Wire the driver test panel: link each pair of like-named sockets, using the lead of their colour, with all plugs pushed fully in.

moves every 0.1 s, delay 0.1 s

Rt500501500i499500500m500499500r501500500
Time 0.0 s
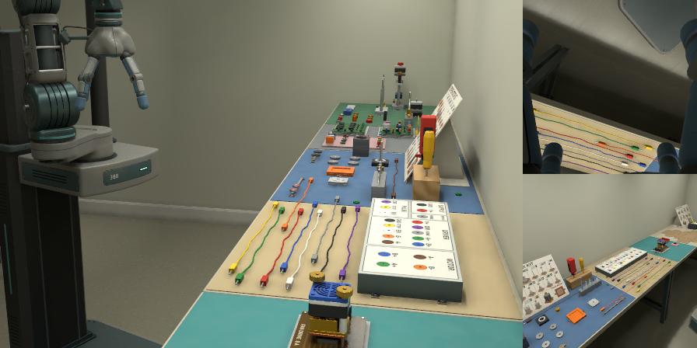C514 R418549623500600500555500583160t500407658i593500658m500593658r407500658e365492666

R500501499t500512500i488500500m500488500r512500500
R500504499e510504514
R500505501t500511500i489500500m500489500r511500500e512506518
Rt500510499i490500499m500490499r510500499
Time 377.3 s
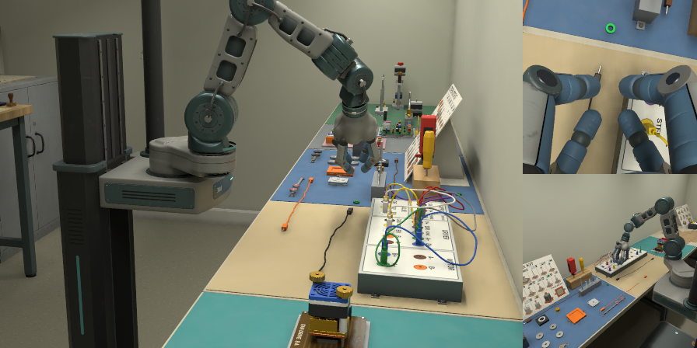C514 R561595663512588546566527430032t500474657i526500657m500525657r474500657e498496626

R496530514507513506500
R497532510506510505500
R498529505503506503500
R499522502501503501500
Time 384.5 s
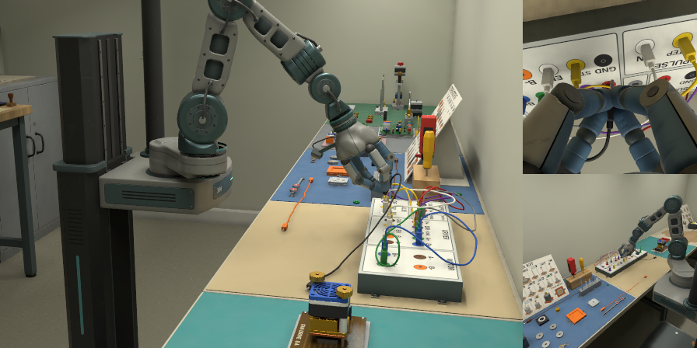C514 R572600623553585492576457549005t500494657i510500658m500518655r483500655e487494626

R504521497494495499500
R502520498t500517489i474500482m500480488r519500488
R501512499499500500500t500516491i476500485m500482490r517500491
R500504500t500514492i479500487m500484492r515500492
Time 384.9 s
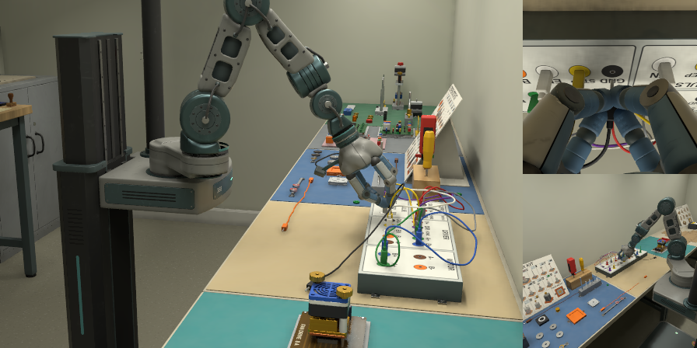C514 R574608622554583489572461557005t500494657i511500658m500518655r483500655e495497628

R500500501500500499500
hold
Ri478500486
R499501500500500499500m500484491
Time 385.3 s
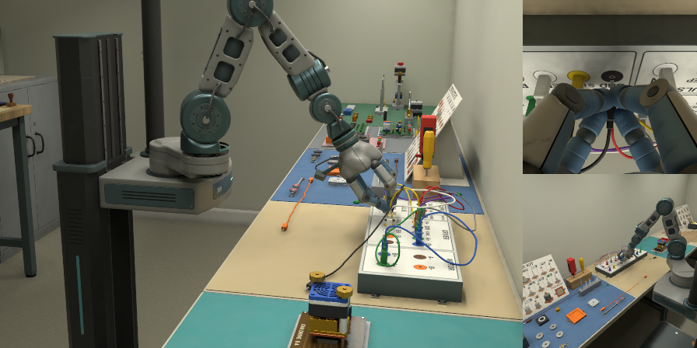C514 R574608622555583488572460557006t500494657i511500658m500519656r483500655e495497628

R496504500499500493500e498504500
R494507501497500487500e500508504
R496506500497500485500t500515490i477500485m500483490r517500490e504511507
R500504500497500488500t500517489i474500483m500480489r519500488e506510508
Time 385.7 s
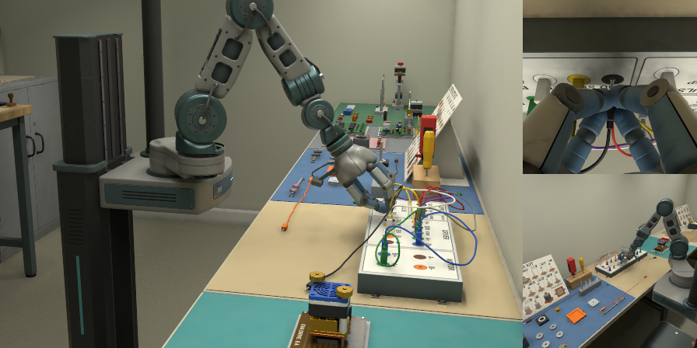C514 R573610622565575486566453558006t500494657i511500658m500518655r483500655e495500629

R503503500498500493500t500514491i478500486m500484491r515500491e504507505
R502503500t500516490i475500484m500482490r518500490
R502503500501500502500t500514492i478500487m500484492r515500492
R502501500501500505500e494500494
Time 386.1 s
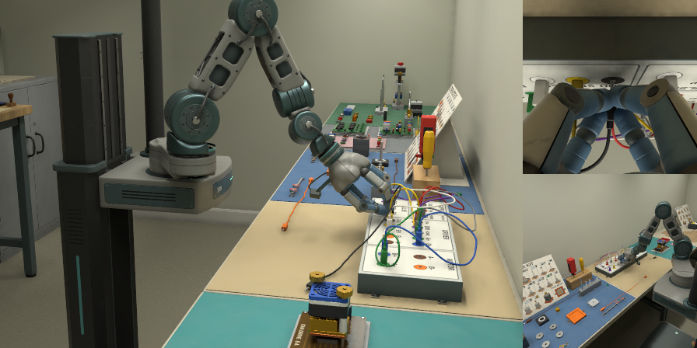C514 R574611622571569485562449559005t500494657i511500658m500518655r483500655e497502630

R500500500502500510500t500515491i477500485m500483491r517500491
R499499501503500514500t500517490i474500483m500480489r520500489
R499499502504500517500t500514491i478500486m500484491r515500491
R498500502504500517500t500509495i485500492m500492496r508500496
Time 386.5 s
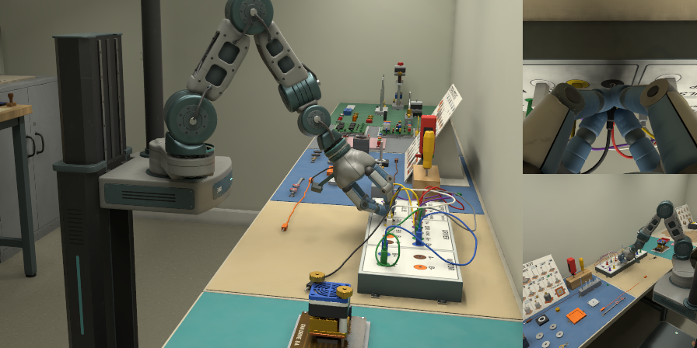C514 R574611622559579487570457557005t500494657i511500658m500518655r483500655e494500627

R498500501502499510500t500511493i482500489m500489494r511500494
R499500500501499504500t500513492i479500487m500486492r514500492
Rt500515491i476500485m500482491r517500491
Rt500517490i474500483m500480489r520500489
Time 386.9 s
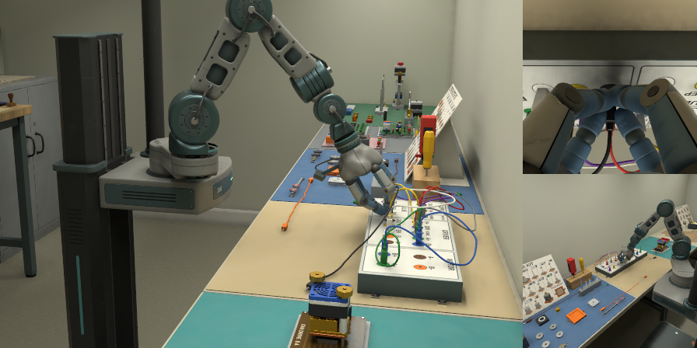C514 R573611623549587490574465557006t500494657i511500658m500519655r483500655e494500626

R500501500t500518488i471500480m500477487r522500487
Rt500517489i473500481m500479488r521500488
Rt500511493i482500488m500487493r512500493
R500501500500500501500t500504497i491500494m500496498r504500498
R501501500501500508500t500501499i497500497m500501500r499500500
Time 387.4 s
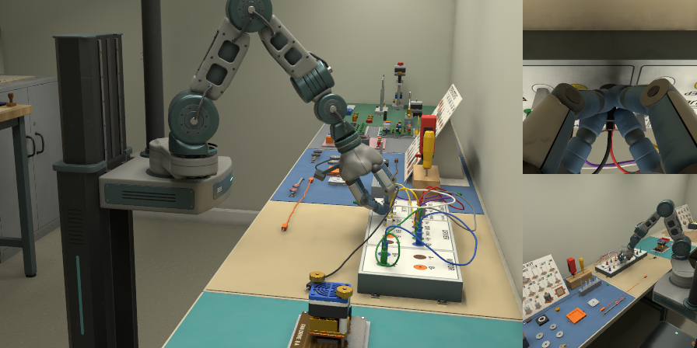C514 R573611623549587490574465557005t500495657i512500658m500519655r483500655e494500626

R502501499503500516500t500501499
R504501499504500519500
R504501499504500519500t500512492i480500488m500484492r515500492
R503502500504500519500t500522484i465500475m500470481r530500481
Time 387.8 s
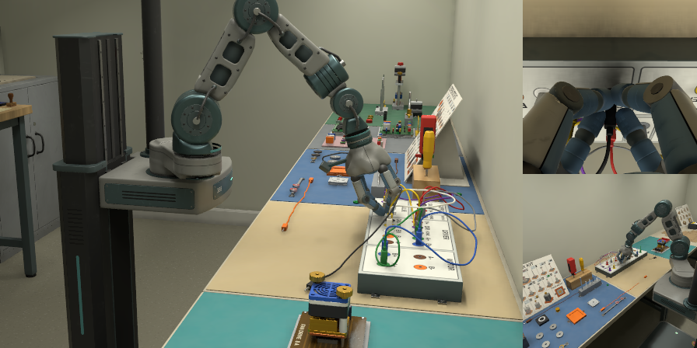C514 R573611623529596494581479555009t500493657i513500657m500521656r481500655e502502625

R503503500504500518500t500527480i459500467m500463474r536500474
R502503499503500512500t500525482r534500475
Rm500465475
hold
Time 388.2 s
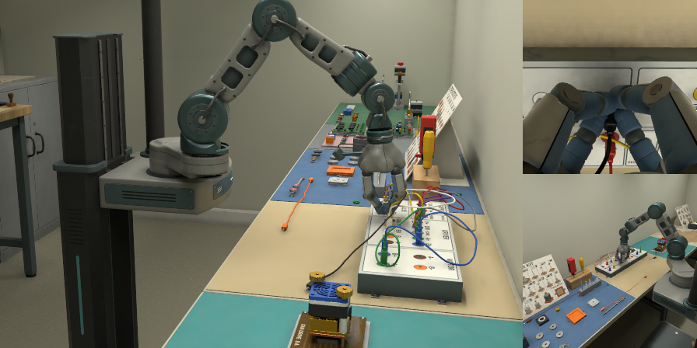C514 R573612623508600499583494555001t500498654i511500656m500518655r485500654e509505624

Rt500523483i459500467
hold
R499502500500500501500
R500504500500500504500
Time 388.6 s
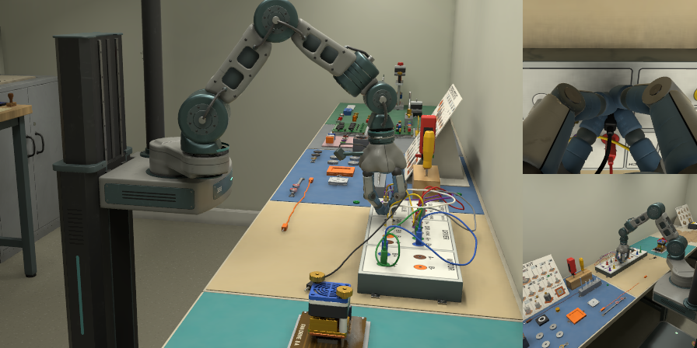C514 R573612623508600499583494555001t500498654i511500657m500518655r485500654e509505624

R501506500501500505500
R500505500
Rr533500476
hold
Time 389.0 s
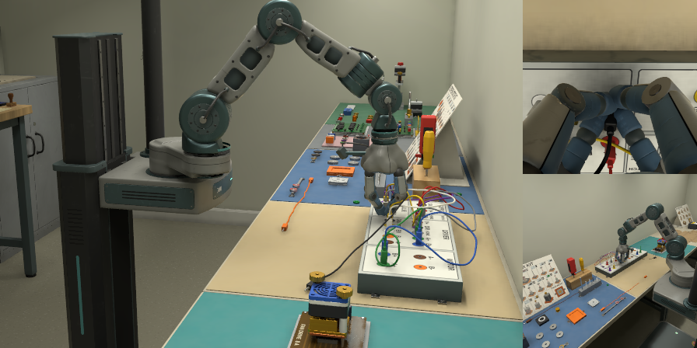C514 R573612623504600500583496555001t500498654i511500657m500518655r485500654e511506624

hold
hold
R500505500500501502500t500523483i460500468m500466476r532500477
R500506500t500522484i461500469m500467477
R500504500500500501500t500513490i471500479m500474484r524500485
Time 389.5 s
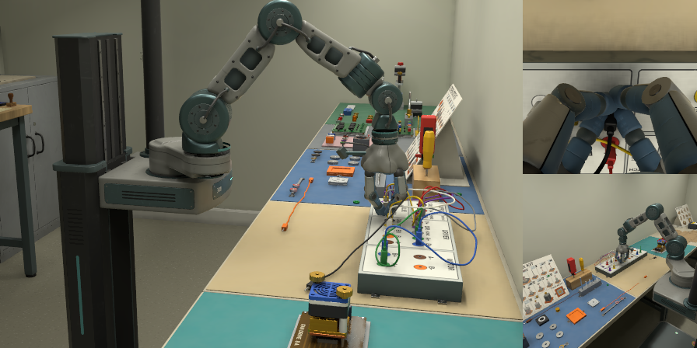C514 R573612623504600499584497555001t500498654i511500657m500518655r485500654e512506624

R499503500t500494499i493500493m500491496r506500497
R500501500t500480502i510500500m500504502r493500503
R500499500t500480503i512500501m500506503r491500504
R502492499500500501500m500506503r491500504
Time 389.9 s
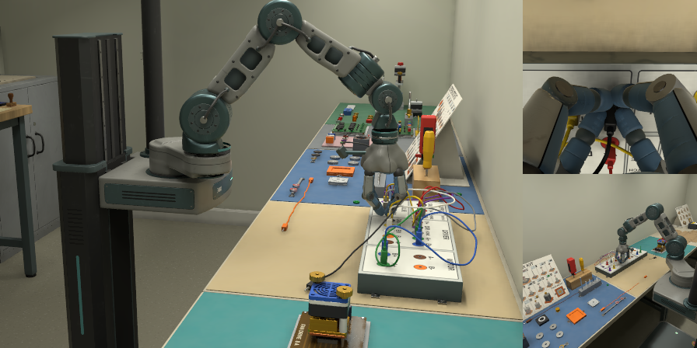C514 R573612623503600500584498555020t500482656i517500656m500521656r480500656e512506625

R504485499500500502500
R509486499501500502500m500502500r495500501
R513491498501500502500i501500500m500499500
R509496497
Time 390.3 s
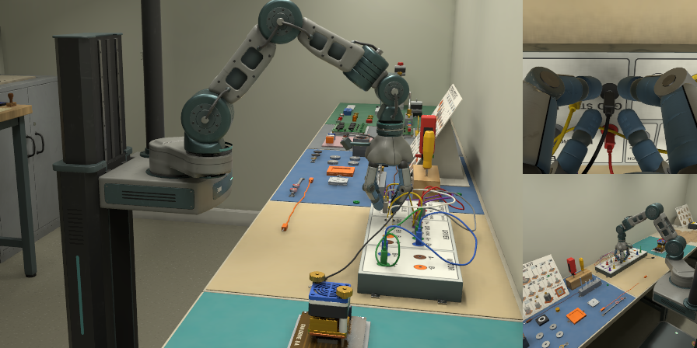C514 R576607622500600500584500555030t500476657i524500658m500525658r474500658e513506625

Rm500499500r499500500
R500500500r501500500
Rt500505500i495500500m500494500r506500500
Rr507500499
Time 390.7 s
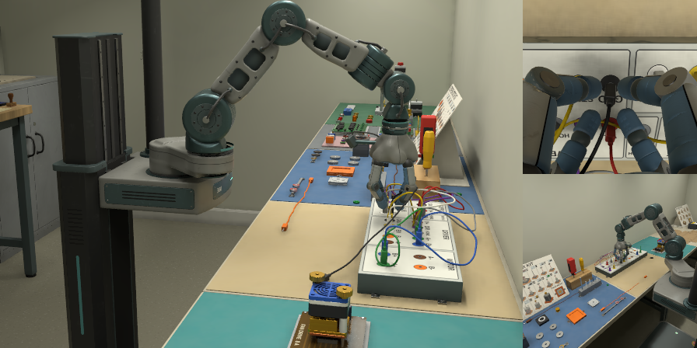C514 R577607622500600500584500555027t500477657i523500658m500523658r474500658e514507625

Rt500505500i495500500r507500499
Rt500505500i495500500m500494500r507500499
Rt500505500i495500500m500494500
Rt500505500i495500500m500494500r505500500
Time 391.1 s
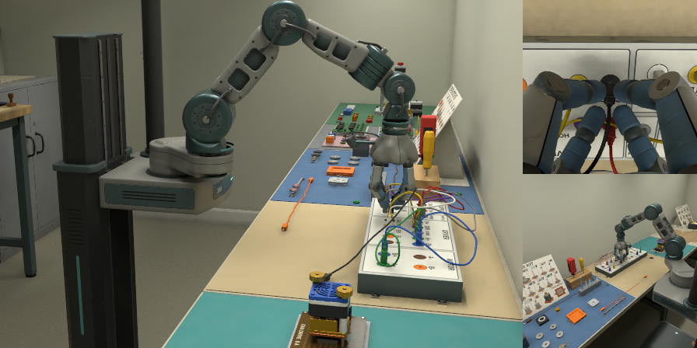C514 R577607622500600500584500555013t500483658i517500658m500516658r483500657e514507625

Rt500505500i494500500m500494500r505500500
Rt500505500i494500500m500494500r505500500
R500501500t500505500i494500500m500494500r505500500
R500501500t500506500i494500500m500493499r505500500
